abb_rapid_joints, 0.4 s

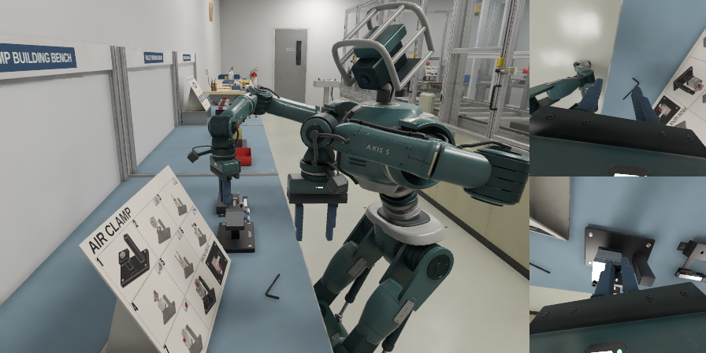R joints 108 11 -108 76 -68 81 50, 502 -14 129, -1 1 -100, 20 -98 -1, 13. L joints 118 76 -104 114 101 -100 -64, 382 359 180, 1 0 -100, 98 -21 1, 50. Torso joints 336. Base. Camera 661 1001 517, -25 -92 -30, -97 26 0
T_ROB_R: MoveAbsJ [108.0,10.5,-108.2,76.4,-68.2,80.5,49.7], vmax, fine, tool0;
T_ROB_R: g_MoveTo 13.2;
T_ROB_L: MoveAbsJ [118.4,75.7,-103.6,113.6,101.5,-99.6,-64.3], vmax, fine, tool0;
T_ROB_L: g_MoveTo 49.9;
Set_torso [336.0];
Set_base [0.0,0.0,0.0];

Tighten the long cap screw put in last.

T_ROB_R: MoveAbsJ [108.0,10.4,-108.3,76.2,-68.1,80.6,50.6], vmax, fine, tool0;
T_ROB_R: g_MoveTo 0.2;
